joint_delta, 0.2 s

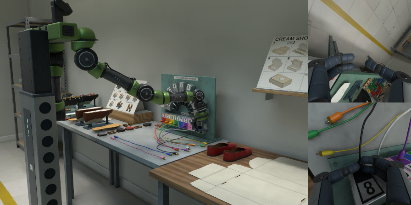R joints 22 53 37 -15 -75 -111, 725 -455 71, 11 35 -93, -8 94 34, 3, tips 0 -9 126, 12 11 131, -12 12 131. L joints 69 0 121 -45 -69 -132, 141 703 141, -13 45 -88, -45 76 46, 23, tips 0 20 130, 12 -19 130, -12 -19 130. Torso joints 597. Base. Camera -633 -1623 564, 64 75 -17, 76 -65 -1

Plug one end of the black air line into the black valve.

R499496511500498501497t500522481i500478484m500477484 L498500500498499501501t500500500i500500500m500500500 B500500500
